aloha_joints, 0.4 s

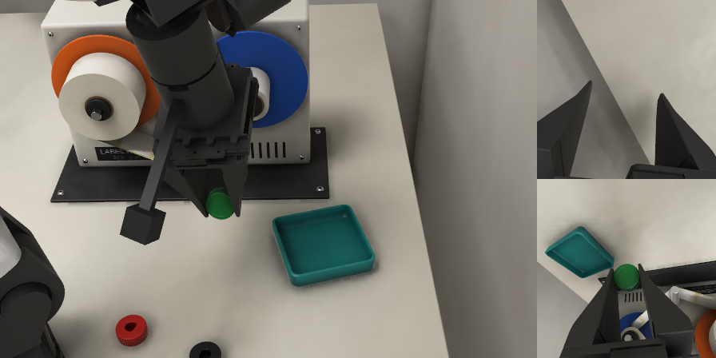R joints 2 -23 130 57 82 -47, 267 -301 86, 26 15 -95, -76 64 -11, 27. L joints -15 -26 135 47 68 89, 319 262 122, 46 -27 -85, -89 -22 -41, 75. Camera 70 -730 509, 38 66 -64, 85 -53 -4
[-0.265, -0.457, 2.358, 0.827, 1.185, 1.548, 1.00, 0.040, -0.401, 2.275, 0.996, 1.436, -0.829, 0.36]

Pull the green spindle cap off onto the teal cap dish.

[-0.265, -0.457, 2.358, 0.827, 1.185, 1.548, 1.00, -0.045, -0.401, 2.257, 0.995, 1.444, -0.730, 0.23]
